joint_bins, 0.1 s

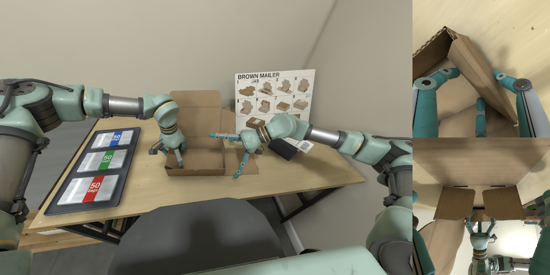R joints 67 62 -79 115 -79 48 60, 449 -131 79, 12 81 -58, -82 41 41, 142, tips 0 -108 127, 94 54 130, -92 53 133. L joints 101 21 -112 100 -107 83 132, 484 71 41, 0 0 -100, 18 98 0, 67, tips 0 33 151, 43 -27 146, -35 -22 144. Torso joints 286. Base. Camera 105 -12 523, 69 -9 -72, -13 -99 0

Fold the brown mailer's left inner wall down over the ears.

125 124 128 125 126 126 127 255 128 128 128 128 128 128 128 128 128 125 128 127 127 126 126 129 94 128 128 128 128 128 128 128 128 128 134 128 128 128
